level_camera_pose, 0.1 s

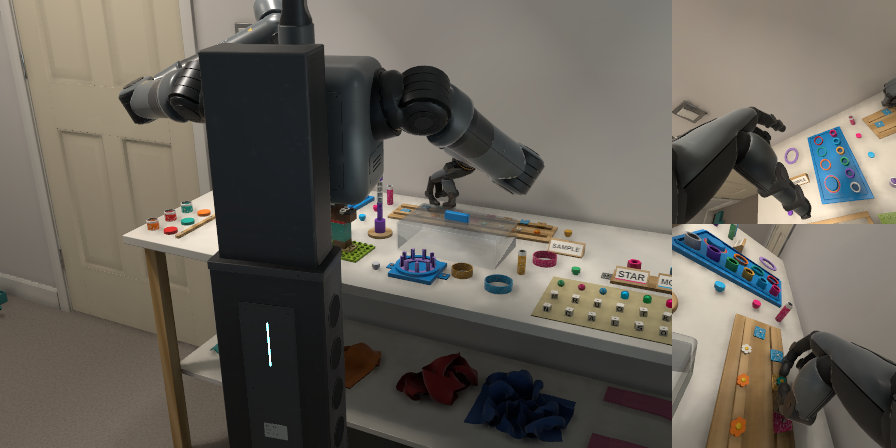R 261 703 1822, -1 100 0, -55 -1 84, 2, tips 17 32 108, 25 56 109, 6 45 64, -14 43 57. L -109 364 1812, 0 100 0, -30 0 -95, 71, tips 17 13 122, 29 -105 124, 6 -44 75, -13 -40 67. Base. Camera 725, -1 38 93, 100 3 0
R565676706499600500445499584002t500500500i500500500m500500500r500500500 L473591703500600500470500405071t500500500i500500500m500500500r500500500 B500500500

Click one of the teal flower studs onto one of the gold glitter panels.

R565678705499600500445499584000t502514493i499487492 Lm500500501
